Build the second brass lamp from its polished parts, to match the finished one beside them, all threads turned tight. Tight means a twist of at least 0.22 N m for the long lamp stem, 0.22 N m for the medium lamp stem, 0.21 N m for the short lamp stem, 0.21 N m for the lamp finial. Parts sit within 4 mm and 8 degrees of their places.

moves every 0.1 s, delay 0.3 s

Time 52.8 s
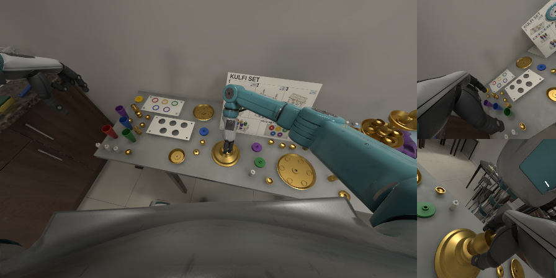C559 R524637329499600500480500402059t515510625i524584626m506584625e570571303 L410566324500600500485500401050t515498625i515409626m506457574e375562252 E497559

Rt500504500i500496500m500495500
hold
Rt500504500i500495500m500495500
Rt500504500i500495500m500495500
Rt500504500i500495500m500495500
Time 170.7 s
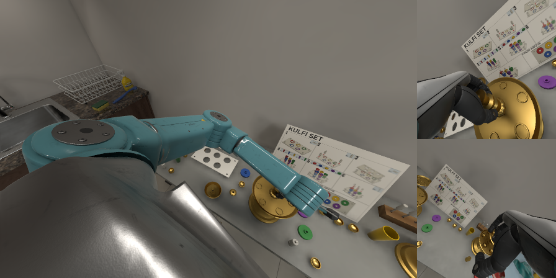C547 R631569230500600500559500581034t515513610i515581611m506543575e604540141 L568627305500600500469500405026t515475624i524433625m506434625e506571328 E548547

Li500501500
Lt500495499m500504499
Lt501488498i499504499m500507498
Lt501490498i499503499
Li499504499
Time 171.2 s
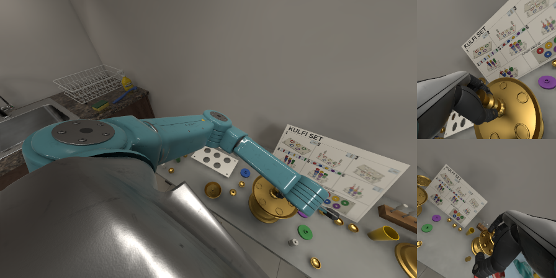C547 R631569230500600500559500581034t515513610i515581611m506543575e604540141 L568627305500600500469500405024t515474624i524436625m506435625e506571328 E548547

Lt500491498m500507498
L500500500499502500500
L500500500499511500500
L501500500499521500500
L501500500500534500500e481484522
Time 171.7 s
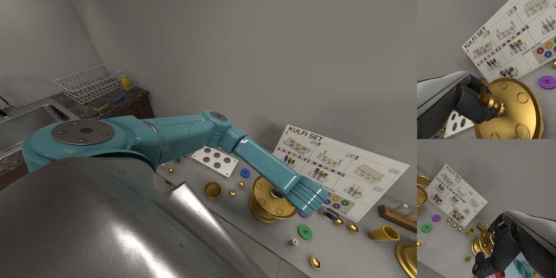C547 R631569230500600500559500581034t515513610i515581611m506543575e604540141 L568627305500600500468500405021t515472624i524436625m507435625e505571329 E548547

L500501500499546500500
L500501500499552501500t501489497e469476528
L500501499499553501500t501487497i499504499m499508497
L500501499499553500500t501486496i499505498m499509497e476472519
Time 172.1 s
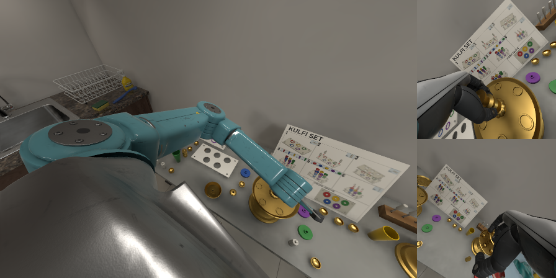C547 R631569230500600500559500581034t515513610i515581611m506543575e604540141 L568627305500600500428500431021t515472624i524437625m507436625e497565337 E548547

L499501499499553501500
L499501499499543501500
L500500499499530500500
L499500499499523500500e511475499
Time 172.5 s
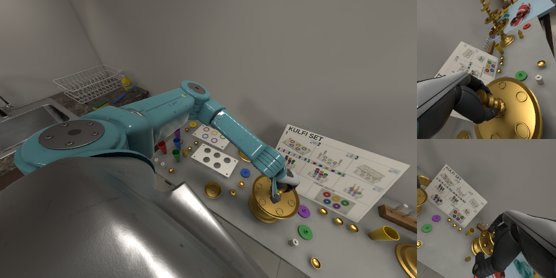C547 R631569230500600500559500581034t515513610i515581611m506543575e604540141 L568627305499600501400499503020t516471624i523437625m506435625e488553345 E548547

L499500499499521501500t500489497
L500500499500521501500t500488497i500505499e515479495
L500500500501521501500t500487497m500510496e505500498
L500500500501522501500t500492498i500503500m501507497e497520500
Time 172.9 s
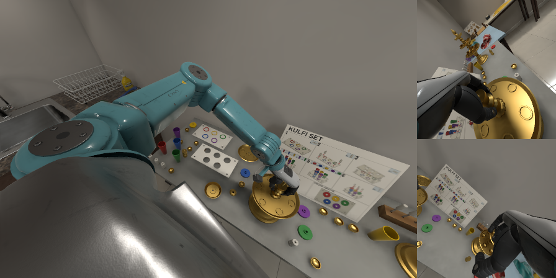C547 R631569230500600500559500581034t515513610i515581611m506543575e604540141 L568627305500600500409500541020t515471624i523437624m505435626e492542345 E548547

L500500500500523501500e495531499
L500500499500524500500t500491498m500508497e496530497
L499500499501527500500t500488497i499504499e503529493
L499500500501538501500
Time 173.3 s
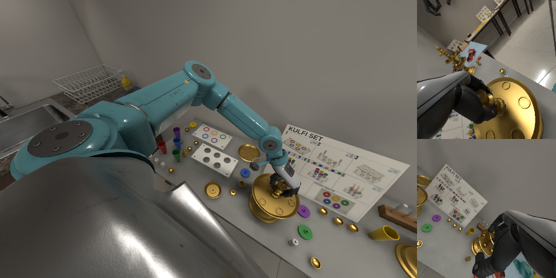C547 R631569230500600500559500581034t515513610i515581611m506543575e604540141 L568627305500600500429500571021t515472624i524437625m506435626e492548345 E548547

L499501500500548501500m500509496
L500501500500553500500t501487497m500510496
L499500500501554500500i499505499
L499500500502553500500t501487496e547496464
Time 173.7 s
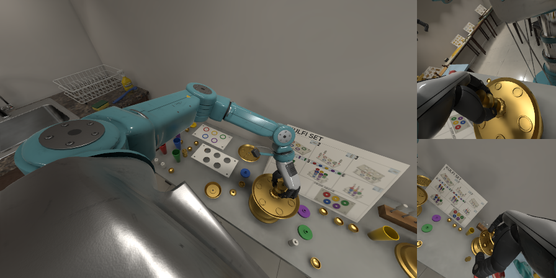C547 R631569230500600500559500581034t515513610i515581611m506543575e604540141 L568627305500600499481501598020t514472624i524437625m506435625e498558339 E548547

L499500500502551500500
L499500500502546500500
L500500500502536500500
L500500501502520500500
